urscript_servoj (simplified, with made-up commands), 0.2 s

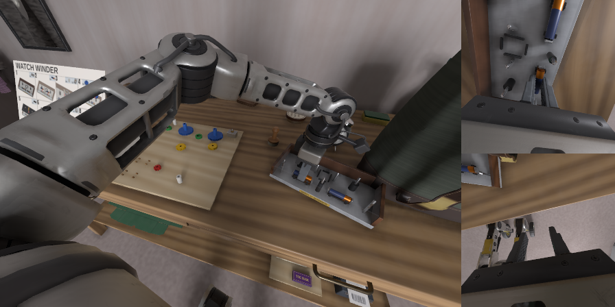R joints 129 73 -109 124 109 -98 42, 329 -291 946, 0 0 -100, 16 -99 0, 44. L joints 102 5 -113 72 -72 74 141, 492 -5 819, 1 0 -100, -98 19 -1, 13. Torso joints 291. Base. Head 27 41. Camera 115 38 1173, 67 34 -66, 45 -89 0
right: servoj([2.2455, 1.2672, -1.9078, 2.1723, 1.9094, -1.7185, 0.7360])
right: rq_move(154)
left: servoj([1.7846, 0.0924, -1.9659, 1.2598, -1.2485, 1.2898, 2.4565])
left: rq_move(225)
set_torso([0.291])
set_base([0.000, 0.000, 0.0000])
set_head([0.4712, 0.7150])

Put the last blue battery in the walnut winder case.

right: servoj([2.2442, 1.2652, -1.9085, 2.1694, 1.9092, -1.7178, 0.7347])
right: rq_move(153)
left: servoj([1.7591, 0.0860, -1.9785, 1.2499, -1.2611, 1.2705, 2.4537])
left: rq_move(255)
set_base([0.000, 0.000, -0.0001])
set_head([0.4694, 0.7147])
